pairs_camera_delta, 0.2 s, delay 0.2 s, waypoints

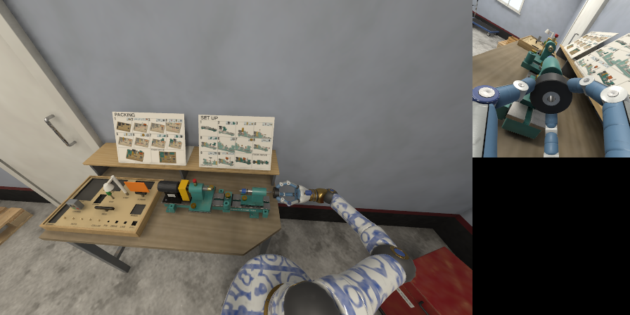R 210 177 789, -100 -5 6, 8 -67 74, 48, tips 0 -31 146, 26 16 145, -30 18 146. Base. Head 4 42. Camera 810, 0 -74 -67

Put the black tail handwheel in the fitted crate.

position x=+1 y=-42 z=-37 grip=-15 thumb thumb_x=+0 thumb_y=+21 thumb_z=-8 index index_x=-24 index_y=-12 index_z=-11 middle middle_x=+26 middle_y=-18 middle_z=-13 | base forward=+0 left=-1 turn_left=+0.0 | head pan=-0.2 tilt=+0.0
